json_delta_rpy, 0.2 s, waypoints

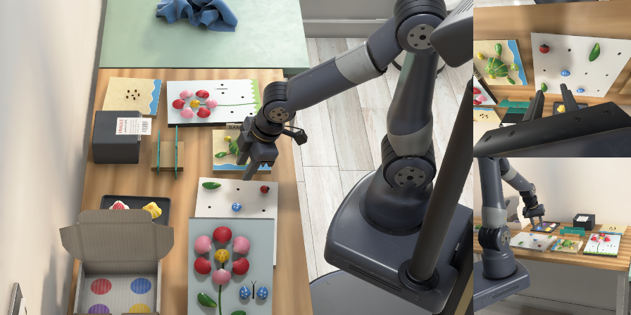R 384 152 919, 27 11 -96, -73 68 -13, 35. Camera -189 1253 2230, 33 -61 -72, -86 -51 4

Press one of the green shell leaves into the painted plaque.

{"arm": {"position": {"x": -28.2, "y": 19.8, "z": -5.1}, "rotation": {"roll": 1.1, "pitch": 5.5, "yaw": -8.0}}}
